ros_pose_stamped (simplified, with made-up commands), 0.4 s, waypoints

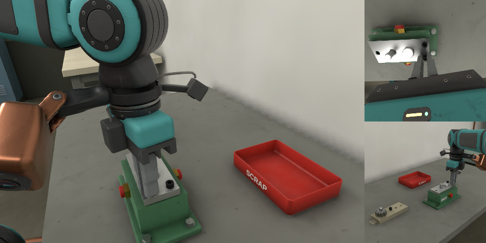R 381 -353 91, 0 0 -100, 0 -100 0, 11. Camera 279 -635 323, 47 78 -42, 84 -54 -7
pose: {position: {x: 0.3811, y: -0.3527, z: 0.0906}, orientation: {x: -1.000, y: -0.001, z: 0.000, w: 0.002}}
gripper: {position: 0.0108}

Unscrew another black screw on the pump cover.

pose: {position: {x: 0.3809, y: -0.3528, z: 0.0914}, orientation: {x: -0.923, y: -0.384, z: 0.001, w: 0.001}}
gripper: {position: 0.0000}
